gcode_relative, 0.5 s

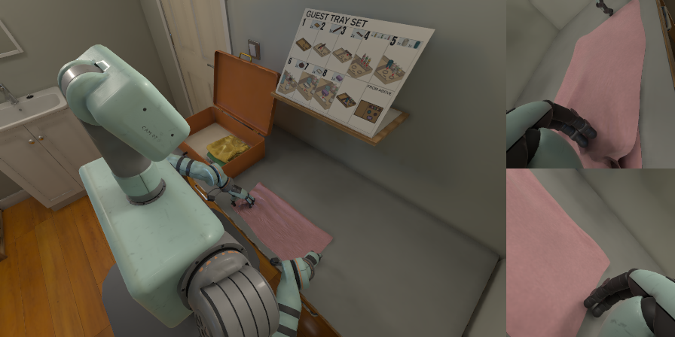R 304 -187 14, 5 1 -100, 100 7 5, 50, tips 14 8 104, 18 70 106, 3 70 106. L 299 169 13, 2 -2 -100, -67 74 -3, 56, tips 13 -3 104, 18 -72 105, 3 -72 105. Base. Camera 3 -339 836, 41 56 -72, 76 -64 -7

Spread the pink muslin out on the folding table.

T1 G91 G1 X0.0 Y0.0 Z0.0 A0.0 B0.0 C0.0 S51.6
T1 M100 (thumb) -1.4 0.6 0.0
T2 G91 G1 X-3.3 Y3.1 Z-0.2 A0.0 B0.0 C0.0 S70.5
T2 M100 (thumb) -0.2 5.3 -0.4
T2 M100 (index) 0.1 -4.7 0.1
T2 M100 (middle) 0.0 -3.8 0.0
